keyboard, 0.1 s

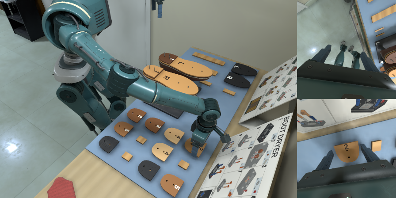R 200 746 502, 0 100 1, -57 1 -82, 85. L 43 506 1201, 1 100 1, 29 0 -96, 92. Base. Camera 786, 0 70 72, 100 0 0

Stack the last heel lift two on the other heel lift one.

R> f3
